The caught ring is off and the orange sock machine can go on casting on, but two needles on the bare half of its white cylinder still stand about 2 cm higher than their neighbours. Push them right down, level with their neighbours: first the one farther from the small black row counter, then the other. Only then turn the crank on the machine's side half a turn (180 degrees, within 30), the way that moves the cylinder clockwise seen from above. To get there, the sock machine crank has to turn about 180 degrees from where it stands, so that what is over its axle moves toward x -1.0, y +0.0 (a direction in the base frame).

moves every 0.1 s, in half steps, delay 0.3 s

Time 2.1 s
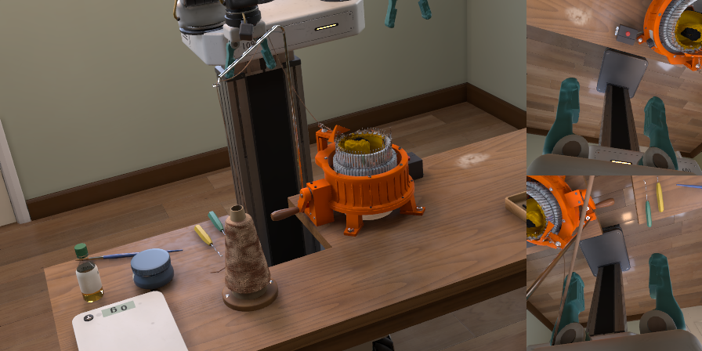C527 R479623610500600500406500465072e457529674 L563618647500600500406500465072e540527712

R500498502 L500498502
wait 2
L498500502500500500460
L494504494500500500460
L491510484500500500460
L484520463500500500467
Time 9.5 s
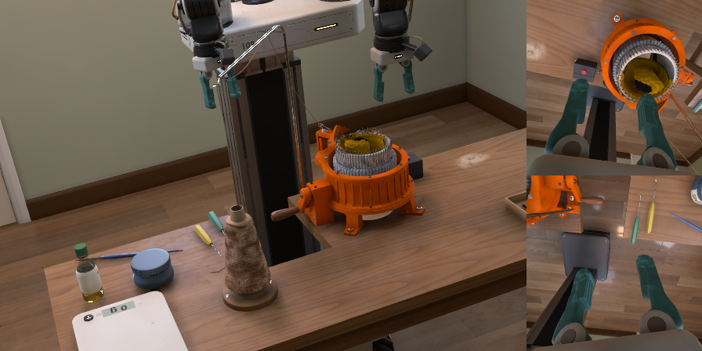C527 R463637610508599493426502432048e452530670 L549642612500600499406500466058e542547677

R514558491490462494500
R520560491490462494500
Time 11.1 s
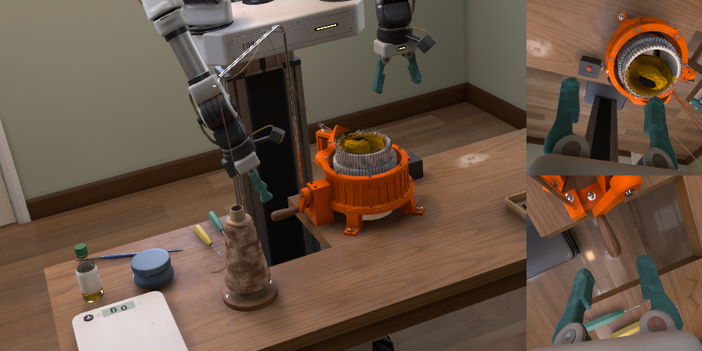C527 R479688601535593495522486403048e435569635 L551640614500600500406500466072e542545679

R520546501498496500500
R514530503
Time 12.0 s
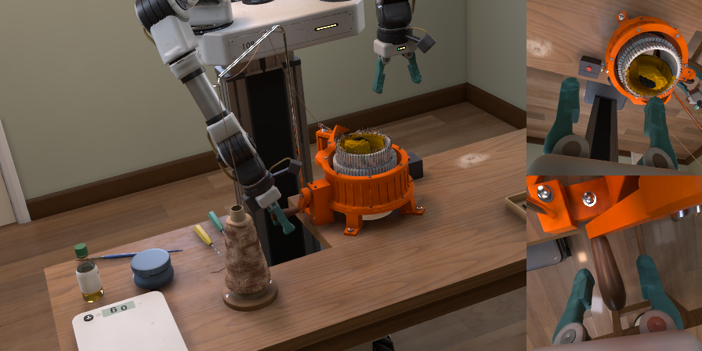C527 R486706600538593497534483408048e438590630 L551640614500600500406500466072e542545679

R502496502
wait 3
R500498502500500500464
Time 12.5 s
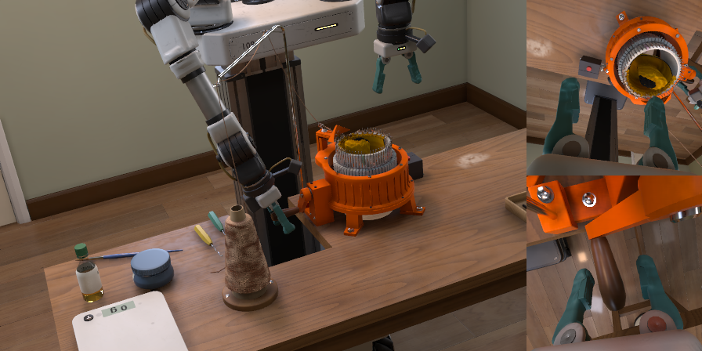C527 R486706600538593497534483408048e438590630 L551640614500600500406500466072e542545679

hold
hold
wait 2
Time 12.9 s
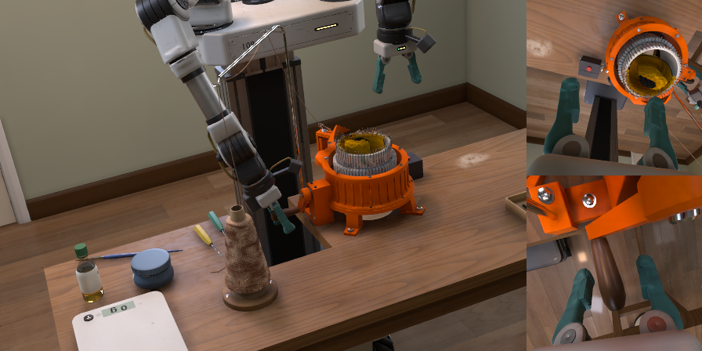C527 R486706600538593497534483408048e438590630 L551640614500600500406500466072e542545679

hold
R502498500498500500500
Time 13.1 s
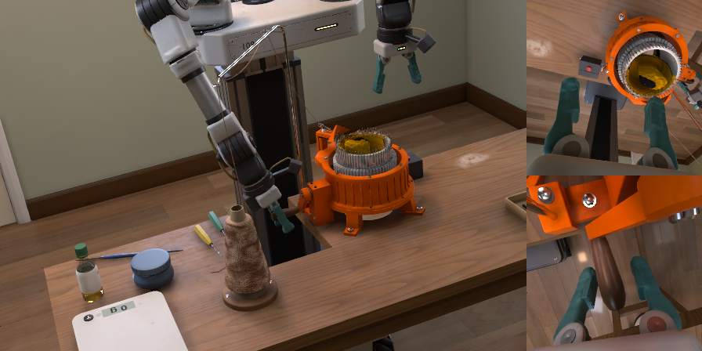C527 R486706600538593497534483408024e438590630 L551640614500600500406500466072e542545679

R504502494494500498500
R509506482488500495500
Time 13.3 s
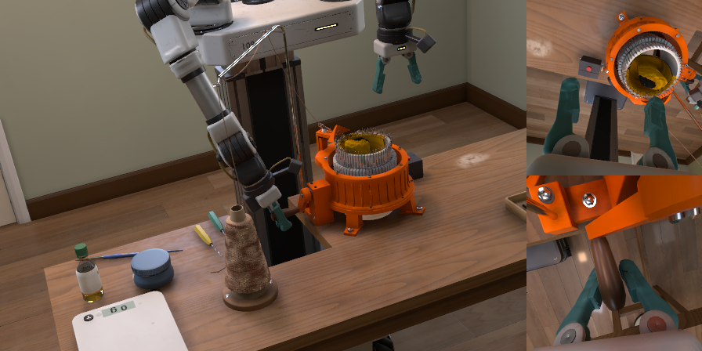C527 R486706600538593497534483408012e438590630 L551640614500600500406500466072e542545679

R514510467480500493500
R518506451474500491500
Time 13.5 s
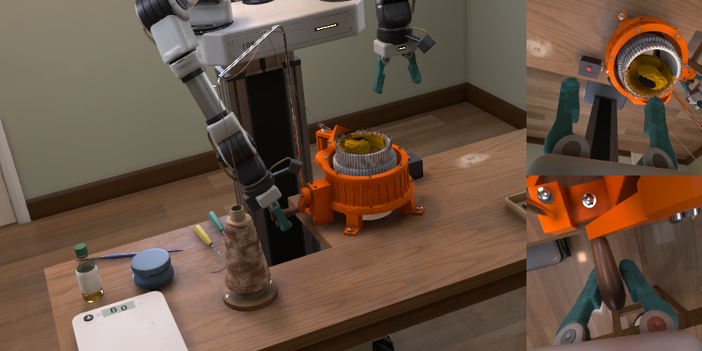C527 R486706600538592496534482408012e438590630 L551640614500600500406500466072e542545679

R523498441471500489500
R525486437469500488500
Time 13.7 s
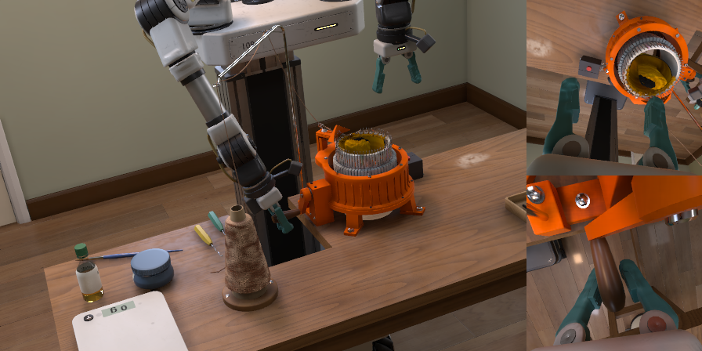C527 R487707598540592492534478409013e438591630 L551640614500600500406500466072e542545679

R523474439467502488500
R521462445467502488500
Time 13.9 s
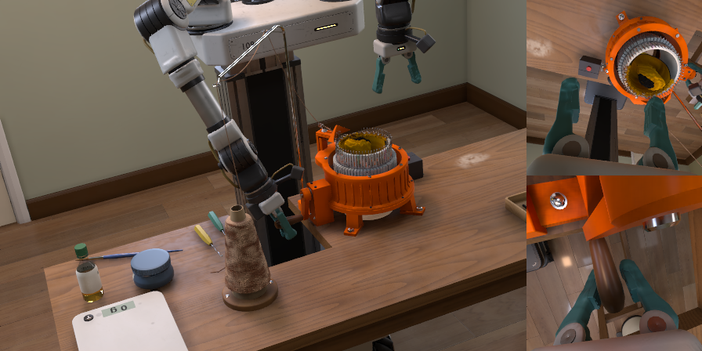C527 R490708591544588482533466412013e436597630 L551640613500600500406500466072e542545679

R518454453467500486500
R516446461467500486500
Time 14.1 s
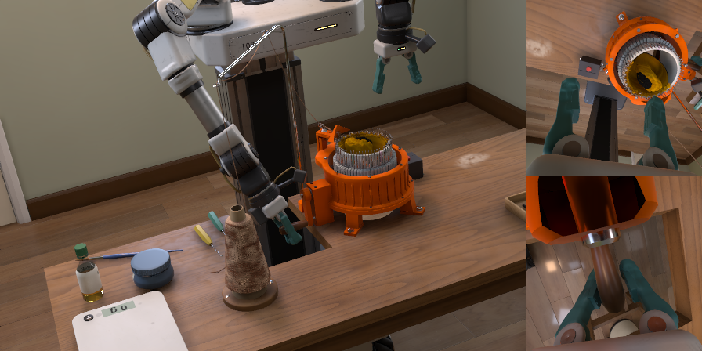C527 R492707585547584472531455416013e435599631 L551640613500600500406500465072e542545679

R512440469469500486500
R509436478469500488500e461500514
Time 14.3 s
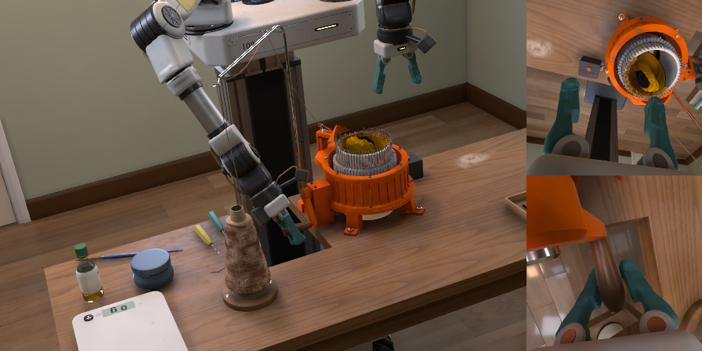C527 R494704580549580465529447420013e434600631 L551640613500600500406500465072e542545679

R507434488469500488500e453502520
R502432500467500488500e449502523
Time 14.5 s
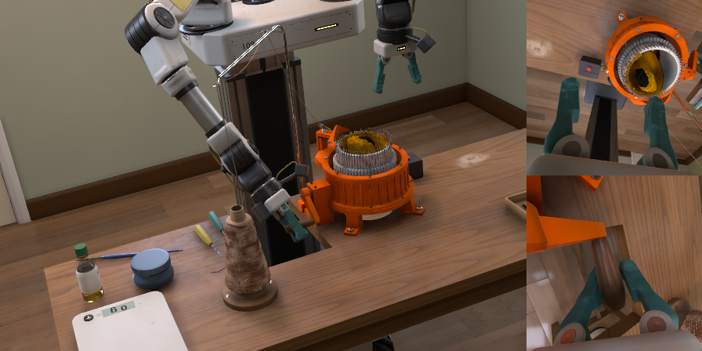C527 R495697576553571455526435429013e429600633 L551640614500600500406500466072e542545679

R498434510469500486500e449504525
R495440520469500486500e451508528
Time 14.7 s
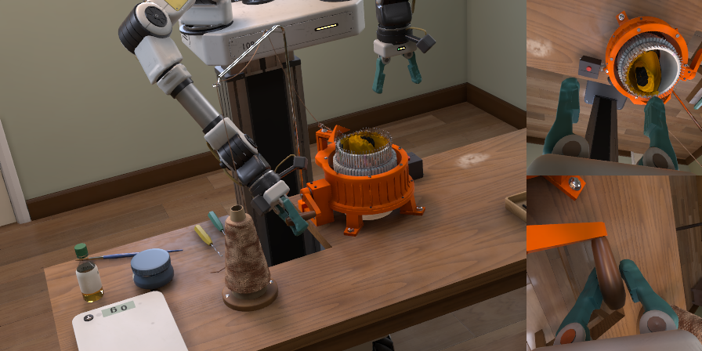C527 R496691574556564447524427436013e425600634 L551640613500600500406500466072e542545679

R493448528471500489500e452512530
R493458528476500491500
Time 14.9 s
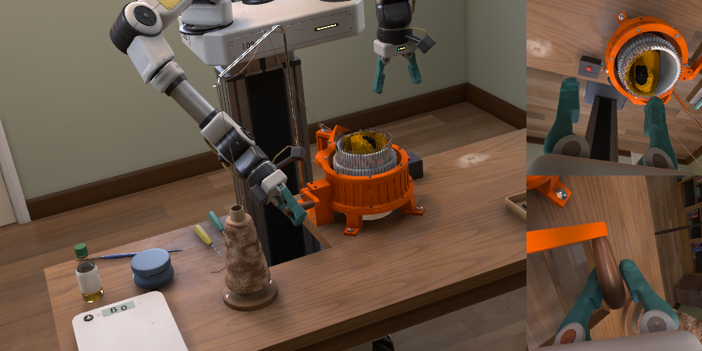C527 R496686574557558442522421443013e422600636 L551640614500600500406500466072e542545679

R495470522484500493500
R497482514490500496500
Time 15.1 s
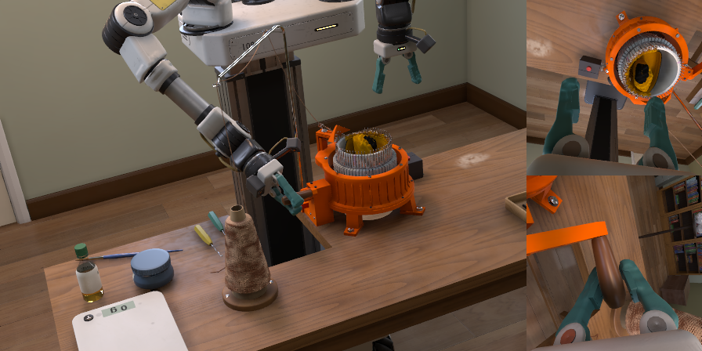C527 R495681576560549436518415451013e417600638 L551640614500600500406500466072e542545679

hold
hold
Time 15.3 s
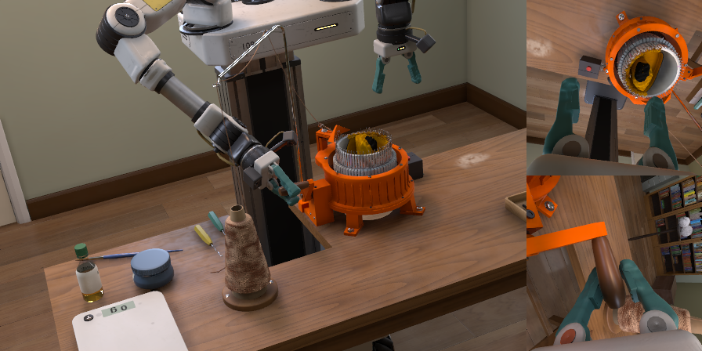C527 R494677579561543433516411458013e413601641 L551640614500600500406500466072e542545679

hold
R502496502500500500532
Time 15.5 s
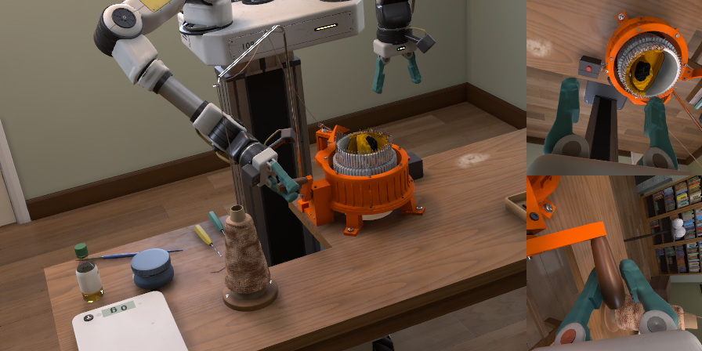C527 R494676580561540432515409460013e411602642 L551640614500600500406500466072e542545679

hold
hold
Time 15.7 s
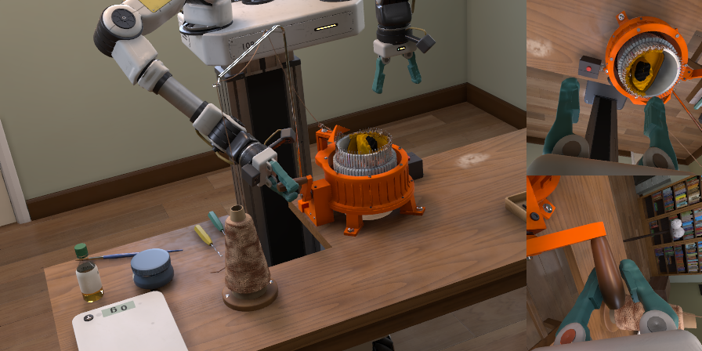C527 R494676580561540432515409460013e411602642 L551640613500600500406500466072e542545679

hold
hold
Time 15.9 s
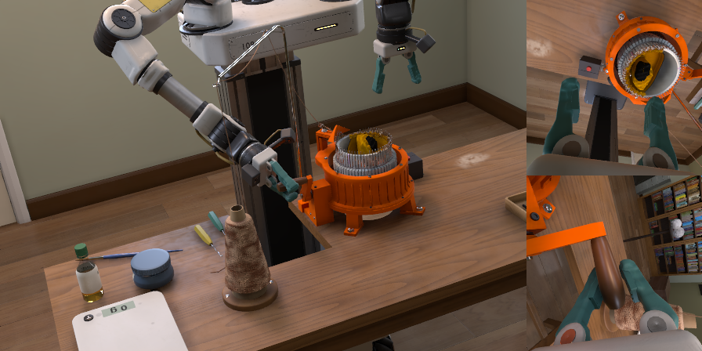C527 R494676580561540432515409461013e411602642 L551640614500600500406500466072e542545679

hold
R496498506500500500527
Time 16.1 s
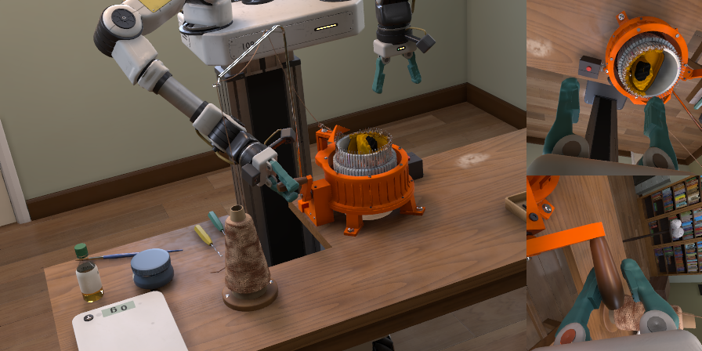C527 R494676579561539432514409461025e411602642 L551640614500600500406500466072e542545679

R489494513
R479484527
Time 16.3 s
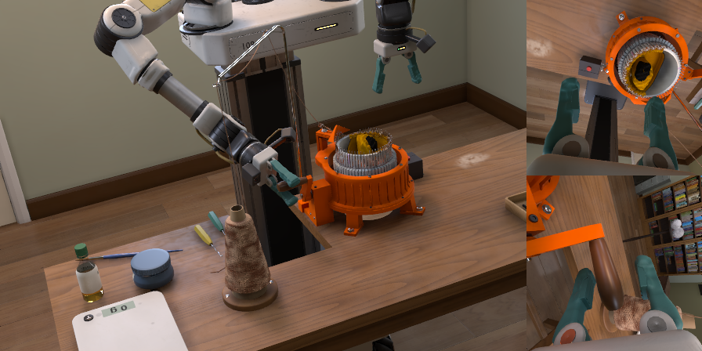C527 R494676580561540432515409460045e411602642 L551640614500600500406500465072e542545679

R466470542
R455460552e452464540
